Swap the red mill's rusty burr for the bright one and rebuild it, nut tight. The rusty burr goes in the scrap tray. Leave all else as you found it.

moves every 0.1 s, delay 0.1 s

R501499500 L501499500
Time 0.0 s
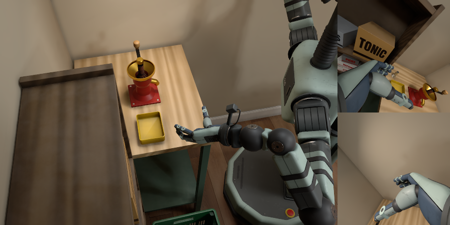C552 R508660526410523464465509593081t513490603i518589604m503590605r489590602e611656556 L506688393461522589582465545081t513510603i518411604m503411605r489410602e587704326

hold
Ri501500500r500491501
R502500501m501500500r500464495 L502499501
Ri502500500m502500500r502446473
Rr502455456
Rr502478459
Rr501496477
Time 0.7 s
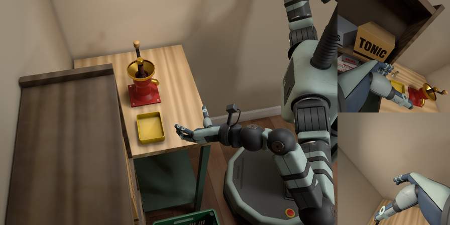C552 R508660526410523464465509593081t513490603i519589604m505590605r490545590e611656556 L506688393461522589582465545081t513510603i518411604m503411605r489410602e587704326

hold
Rr500500497
hold
Li501500500r500509501
Lm501500500r500536496
Li502500500m502500500r502554473
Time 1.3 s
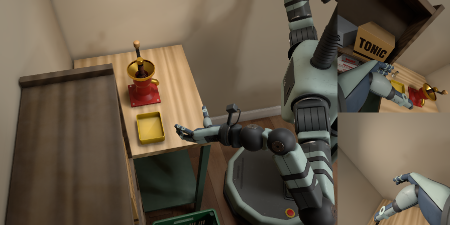C552 R508660526410523464465509593081t513489603i520589604m505590605r491534556e611656556 L506687393461522589582465545081t513510603i518411604m503411605r489411602e587704326

Lr502546457
Lr502523461
hold
Lr500501493
Lr500500495
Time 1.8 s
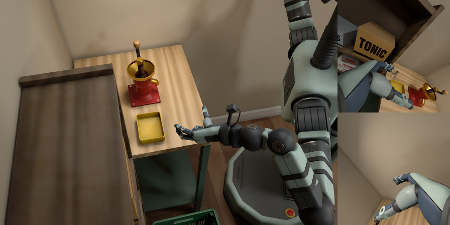C552 R508660526410523464465509593081t513489603i520589604m505590605r491534556e611656556 L506687393461522589582465545081t513510603i520411604m505411605r491467561e587704326

R500501500500500499500
R497508500501500496500
R492519499502500491500
R486533499504501484500e484491487
R483545500506501478500e478488480
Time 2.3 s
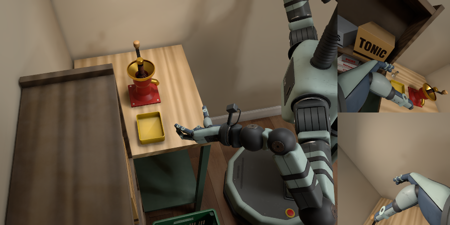C552 R507664526411529465466510593081t513489603i520589604m505590605r491534556e609655554 L506687393461522589582465545081t513511603i520411604m505411605r491467556e587704326

R483554500507501473500e473488475
R487561502508502469500e468490470
R492563505508503468500e464491465
R496561507509503467500e462494460
R501554507509503468500e462498457
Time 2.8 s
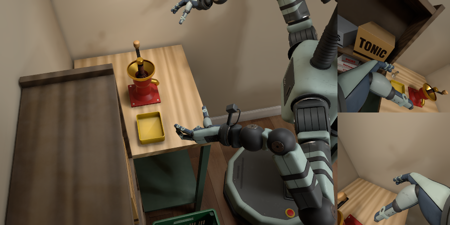C552 R499694526436572474474511596081t513489603i520589604m505590605r491534556e595649540 L506688393461522589582465545081t513511603i520411604m505411605r491467556e587704326

R505546506508504470500e463502455
R507538505508504473500e465506454
R507528502507504477500e469509456
R506519499506503481500e474512459
R505512496505502485500e478512463
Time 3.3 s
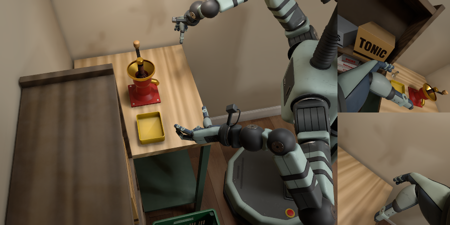C552 R502718530480598492485505599081t513489603i520589604m505590605r491534556e578651517 L506688393461522589582465545081t513511603i520411604m505411605r491467556e587704326

R504509494504502488500e482513468
R502505494503501492500e487511475
R502503495502501495500
R502501498501500497500
hold
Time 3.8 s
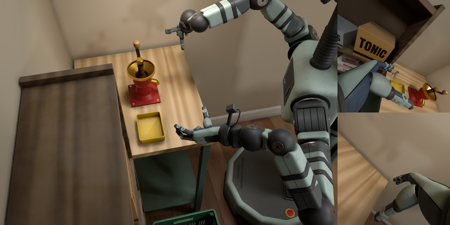C552 R504723527499600499489501599081t513489603i520589604m505590605r491534556e571656502 L506688393461522589582465545081t513511603i520411604m505411605r491467556e587704326

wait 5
R502499501
hold
R502499501
hold
hold
R502499501 L501498501
R502495501e499496498 L501494501e500495500
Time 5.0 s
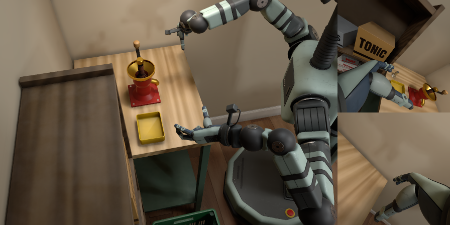C552 R504723527500600500489500599081t513489603i520589604m505590605r491534556e570656502 L506688393461522589582465545081t513511603i520411604m505411605r491467556e587704326

R502487501e498488498 L501487501e500487500
R501479500e498482498 L502479501e500480500
R501474500e499479498 L502474501e499476500
R502474501e499480497 L502473501e499475500
R502478501e499481498 L501477501e499478500
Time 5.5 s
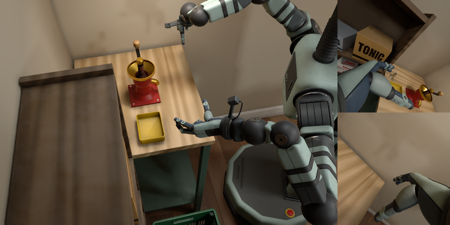C552 R504713527500600500489500599081t513489603i520589604m505590605r491534556e571649501 L506678393461522589582465545081t513511603i520411604m505411605r491467556e586696326

R501481501e498482499 L501480501e500481500
R501480500e498482499 L501479500e500480500
R501479501e498481499 L502479500e500480500
R502478501e498480499 L502479501e500479500
R502478501e498480499 L502478501e500479500
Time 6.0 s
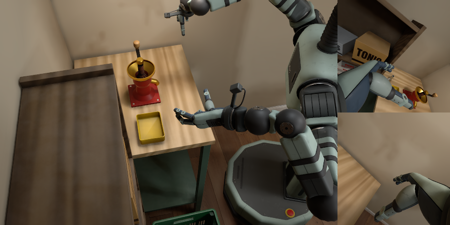C552 R504702527500600500489500599081t513489603i520589604m505590605r491534556e571638501 L506667393461522589582465545081t513511603i520411604m505411605r491467556e586685326

R502480501e498481500 L501480501e500480500
R502486501e497483501 L501484501e501483500
R502493500e497491501
Re497499499 L502498501
R501500501
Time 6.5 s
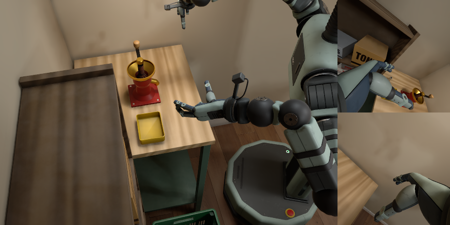C552 R504695527500600500489500599081t513489603i520589604m505590605r491534556e571628502 L506660393461522589582465545081t513511603i520411604m505411605r491467556e587676326

hold
hold
hold
B503499508
B509496522
B515493539
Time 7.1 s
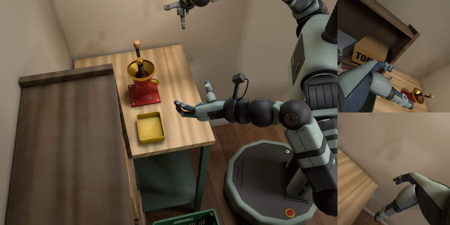C552 R504695526500600500488500599081t513489603i520589604m505590605r491534556e570628502 L506660393460522589582465545081t513511603i520411604m505411605r491467556e587676326

B521490553
B525489563
B528488569
B528488570
B527488566
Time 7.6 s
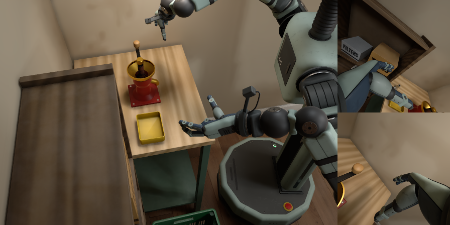C552 R480696507501600500469500595081t513489603i520589604m505590605r491534556e550629495 L509660376444522580571465561081t513511603i520411604m505411605r491467556e601676326

B523490558
B518492545
B511495529
B504498513
hold
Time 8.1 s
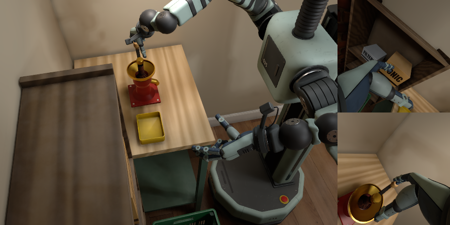C552 R461695483501600500452500587081t513489603i520589604m505590605r491534556e533628485 L514660360429522567559465573081t513511603i520411604m505411605r491467556e615677329

hold
hold
hold
hold
hold
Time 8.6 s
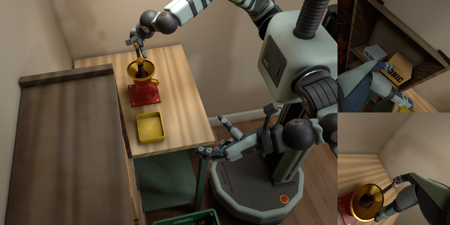C552 R462695482500600500451500587081t513489603i520589604m505590605r491534556e532628485 L515660360429522567558465573081t513511603i520411604m505411605r491467556e615676329

hold
hold
R501503501t500503501i500494501m500497500
R501507501t500507501i500490501m500493500
R501513501t500510501i500488501m500490500e499502496
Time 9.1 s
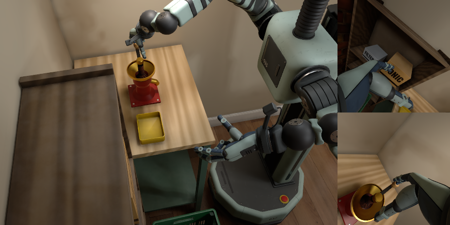C552 R462695482500600500451500587081t513489603i520589604m505590605r491534556e532628485 L515660360429522567558465573081t513511603i520411604m505411605r491467556e615676329

R501517501t500511501i500489500m500489500e498503497
R502521501t500511500i500489500m500489500e495507499
R502522501t500511500i500489500m500489500
R501519501t500511500i500490500m500488500
R501514501t500511500i500496500m500489500
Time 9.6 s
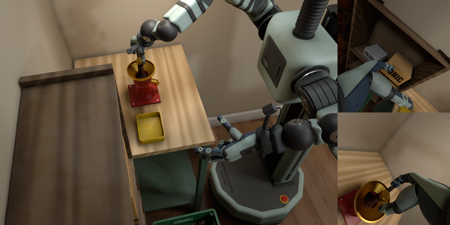C552 R462705482500600500451500587054t513505605i520570606m505574605r491534556e530631485 L515660360429522567558465573081t513511603i520411604m505411605r491467556e615676329

R502509501t500503500i500496500m500495500
R502505501t500503500m500496500
Rt500499500i500499500m500499500
Rt500511498i500495499m500494499r500500499
Rt500501500i500498500m500499500r501500500
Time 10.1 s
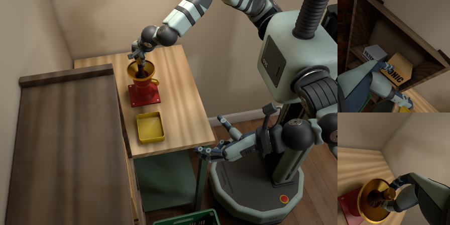C552 R462710482500600500451500587037t513513605i520563606m505563605r491534556e529632485 L515660360429522567558465573081t513511603i520411604m505411605r491467556e615676329

Rt500503500i500495500m500496500r501500500
Rt500502500i500496500m500496500r500500501
Rt500504500i500495500m500495500
Rt500505500i500495500m500495500
Rt500504500i501500500m500501500
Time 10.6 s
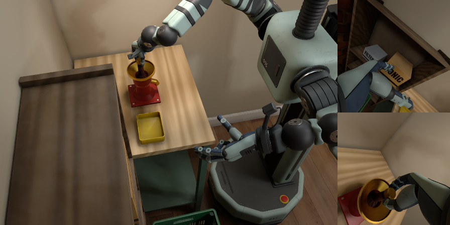C552 R462710482500600500451500587026t513519604i520558605m505558605r492534556e529632485 L515660360429522567558465573081t513511603i520411604m505411605r491467556e615676329

R501500501t500504500i500501500m500501500
Rt501509498i499494498m500495498r500500499
Rt502524492i498485496m500486495r500500497
Rt504535482i497478492m499480491
Rt505537481i497478492m499481491
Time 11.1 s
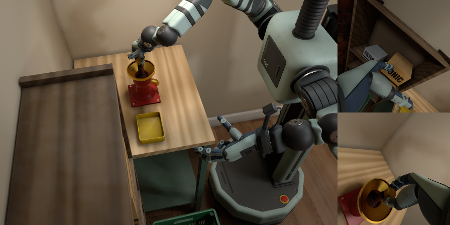C552 R462710482500600500451500587021t513523604i520556605m505556605r492534555e529632485 L515660360429522567558465573081t513511603i520411604m505411605r491467556e615676329

Rt505538480i497478491m499481491r500500498
Rr500500498
Rm501481491r500500498
Ri492484493m502481490r500500498 L501499502
R501499503500498501500
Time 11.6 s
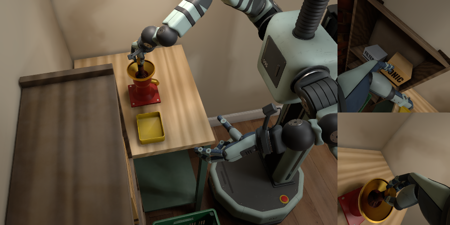C552 R462710482500600500451500587014t512525604i526549604m502554605r492534552e529632485 L515660359429522567558465573081t513511603i520411604m505411605r491467556e615676329

R500499503500486501500t506536480r500500498
R502499503500473500500
R502499504500466500500i495482491m504481490r500501498
R501499504500464500500
R500499503500463500500t503535481i494480491r500501498
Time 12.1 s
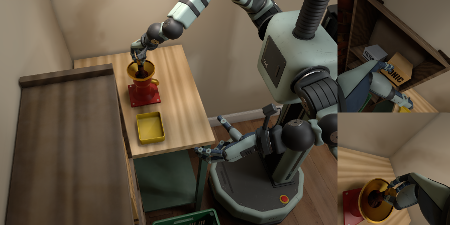C552 R462710482500600500426500567015t515525604i523552605m501554604r492534549e532626493 L515660359429522567558465573081t513511603i520411604m505411605r491467556e615676329

R499499501500466501500t503536480i491481491m498481490
R499498501500478501500
R500498501500491501500
Rt506536480i495480491m502480489r500501500
R501499504500500500500
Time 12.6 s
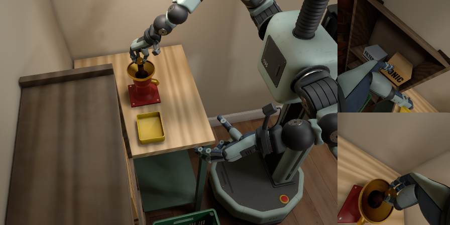C552 R462710481500600500404500527016t513525604i519553605m500554605r492535547e535622506 L515660359429522567558465573081t513511603i520411604m505411605r491467556e615676329

R501499504500497500500t504528487i499484494m504483492
R500499503500480500500t499511497i500493498m500494498
R501499503500463500500t496500500i501499500m496500500r500499500
R501499503500453500500i499500500m496501500
R501500504500451500500t496500500i500500499m498501500
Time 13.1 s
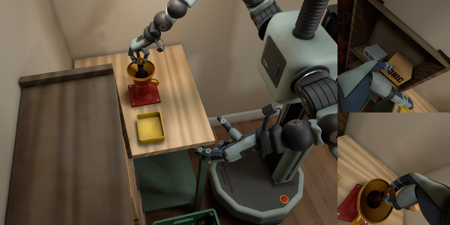C552 R462710482500600500400500509018t517523604i519554605m504554605r492536547e536621514 L515660359429522567558465573081t513511603i520411604m505411605r491467556e615676329

R501500503500451500500t496501499i500499499m499501500
R500500503500450500500m499501500
R500500501500450500500t497501500i501500500m502501500r500499508
R501500501500450501500t499502500i501499500m505500500
R501500501500450501500t500508499i500496499m505498499r500499506
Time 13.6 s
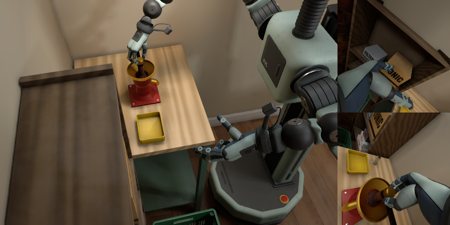C552 R462710483501600500430501429022t513522604i519558605m500556605r492535547e533628530 L515660360429522567558465573081t513511603i520411604m505411605r491467556e615676329

R501499501500451500500t501513496i499493498m503495498r500501499
R501499501500451500500t502514496i499492498m500494498r500500498
R502500501500452500500t501508498i500494499m500496499r500500498
R503500500501451500500i500493499r500500498
R503500501501454500500t500505499i500495499m500497499
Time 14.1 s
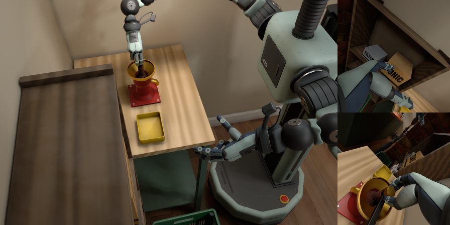C552 R461710482500600500521500402020t514525604i520558605m505555604r492534552e521643525 L515660360429522567558465573081t513511603i520411604m505411605r491467556e615677329

R503500502500469499500t500502500i500498500m500499500r500501500
R503500503500490499500t500501500i499501500m500501500r500500501
R503499503500519500500t500500499
R503499503500543500500i500502500m500501500
R503498502500556499500t501499500m500501500e530454526
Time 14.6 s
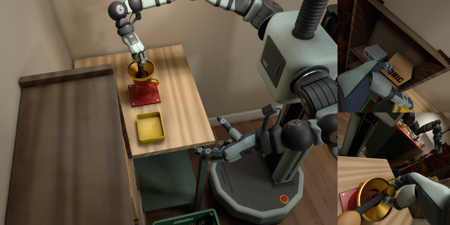C552 R461710482500600500553500415023t513523604i519559606m505557605r492535552e516652520 L515660359429522567558465573081t513511603i520411604m505411605r491467556e615677329

R502499502499558499500t501498500i500503500m500503500
R501499501500559500500t501497500m500502499
R501500501500558500500i500501500m500502499
R501499501500557500500t500498500m500501500r500500501
R501499501500557501500t499498501m500501501r500500502
